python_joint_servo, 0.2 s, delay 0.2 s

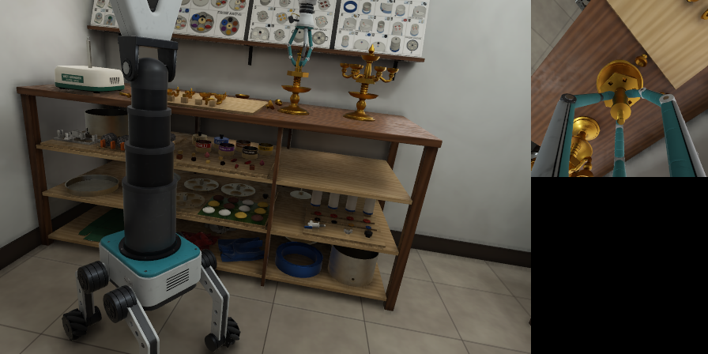R joints 1 141 -102 98 12 44 114, 9 -759 1015, 0 0 -100, 74 -68 1, 22, tips 0 -17 198, 17 9 199, -14 8 199. Torso joints 371. Base. Camera -877 544 1016, 58 -75 -33, -76 -64 10
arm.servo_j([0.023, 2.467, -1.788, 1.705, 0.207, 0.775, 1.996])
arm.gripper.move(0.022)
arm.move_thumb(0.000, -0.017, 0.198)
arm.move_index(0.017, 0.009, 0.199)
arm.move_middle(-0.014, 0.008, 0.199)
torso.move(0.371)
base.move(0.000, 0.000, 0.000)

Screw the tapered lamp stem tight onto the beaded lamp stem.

arm.servo_j([0.104, 2.468, -1.776, 1.680, 0.081, 0.779, 1.776])
arm.gripper.move(0.027)
arm.move_thumb(0.000, -0.020, 0.198)
arm.move_index(0.019, 0.010, 0.200)
arm.move_middle(-0.016, 0.009, 0.199)
torso.move(0.372)
